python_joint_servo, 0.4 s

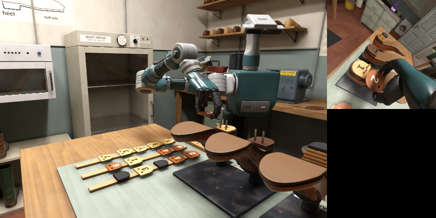R joints 111 88 -83 122 105 -75 2, 412 -270 1034, 1 1 -100, 81 58 1, 52, tips 16 13 124, 24 80 125, 6 80 125, -10 43 56, -22 42 51. Torso joints 586. Base. Camera 1098 -396 1208, -97 -3 -23, -3 100 1
arm.servo_j([1.933, 1.535, -1.446, 2.138, 1.829, -1.311, 0.035])
arm.gripper.move(0.052)
arm.move_thumb(0.016, 0.013, 0.124)
arm.move_index(0.024, 0.080, 0.125)
arm.move_middle(0.006, 0.080, 0.125)
arm.move_ring(-0.010, 0.043, 0.056)
arm.move_little(-0.022, 0.042, 0.051)
torso.move(0.586)
base.move(0.000, 0.000, 0.000)

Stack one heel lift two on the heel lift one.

arm.servo_j([1.923, 1.499, -1.441, 2.174, 1.811, -1.292, 0.097])
arm.gripper.move(0.037)
arm.move_thumb(0.016, 0.022, 0.123)
arm.move_index(0.023, 0.076, 0.125)
arm.move_middle(0.006, 0.075, 0.124)
arm.move_ring(-0.011, 0.043, 0.056)
arm.move_little(-0.021, 0.041, 0.051)
